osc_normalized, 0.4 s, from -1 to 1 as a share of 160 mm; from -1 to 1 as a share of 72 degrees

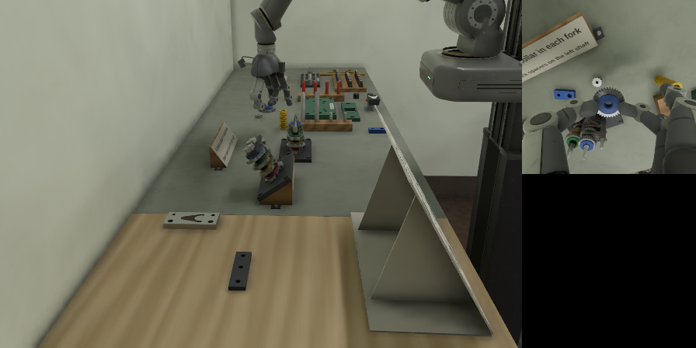R 611 -245 120, 1 0 -100, -41 -91 0, 29, tips 0 -28 158, 30 94 176, 0 24 160, -30 101 174. Base. Camera 411 1360 552, 13 -91 -38, -99 -13 -3

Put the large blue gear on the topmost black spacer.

[-0.311, 0.437, 0.129, -0.001, -0.001, -0.198, 0.81, 0.000, 0.000, 0.000, 0.000, 0.000, 0.000, 0.000, 0.000, 0.000, 0.000, -0.034, 0.014, 0.000, 0.000, 0.000]
